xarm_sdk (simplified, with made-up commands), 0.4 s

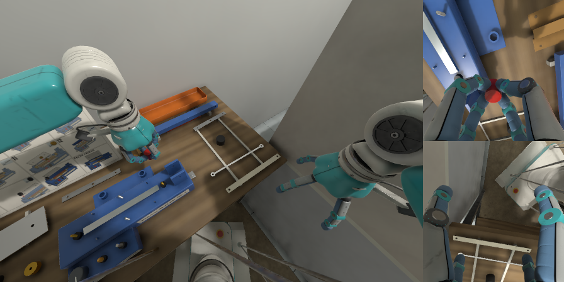R 243 -233 121, 0 -1 -100, 0 100 -1, 126, tips 0 -73 123, 72 0 123, 0 72 123, -72 0 123. L 339 170 122, 0 1 -100, 50 86 1, 14, tips 0 13 122, 14 0 122, 0 -14 122, -14 0 122. Base. Head 0 55. Camera 148 0 452, 57 0 -82, 0 -100 0
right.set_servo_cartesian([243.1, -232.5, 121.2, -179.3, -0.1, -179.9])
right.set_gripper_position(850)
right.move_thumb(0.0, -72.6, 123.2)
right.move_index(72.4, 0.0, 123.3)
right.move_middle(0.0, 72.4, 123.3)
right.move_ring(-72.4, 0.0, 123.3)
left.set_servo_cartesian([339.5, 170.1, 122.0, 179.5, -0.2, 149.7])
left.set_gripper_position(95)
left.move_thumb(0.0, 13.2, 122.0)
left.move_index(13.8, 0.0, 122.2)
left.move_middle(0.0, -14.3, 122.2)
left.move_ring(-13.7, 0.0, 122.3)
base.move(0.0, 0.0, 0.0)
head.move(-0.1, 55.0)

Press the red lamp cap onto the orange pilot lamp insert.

right.set_servo_cartesian([243.5, -232.1, 121.2, -179.4, -0.1, -179.9])
right.move_index(72.3, 0.0, 123.3)
right.move_middle(0.0, 72.3, 123.3)
right.move_ring(-72.3, 0.0, 123.3)
left.set_servo_cartesian([339.0, 170.5, 122.4, 179.5, -0.2, 149.7])
left.set_gripper_position(0)
left.move_thumb(0.0, -6.2, 109.1)
left.move_index(-14.1, 0.0, 102.3)
left.move_middle(0.0, 14.5, 101.8)
left.move_ring(15.0, 0.0, 101.4)
base.move(-14.9, -7.5, 12.8)
